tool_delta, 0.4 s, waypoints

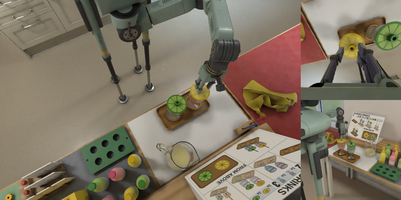R 227 689 338, 1 100 -2, -97 0 -25, 40. Base. Camera 905, -1 93 37, 100 1 0

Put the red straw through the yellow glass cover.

R550426498506547490500 B500500500
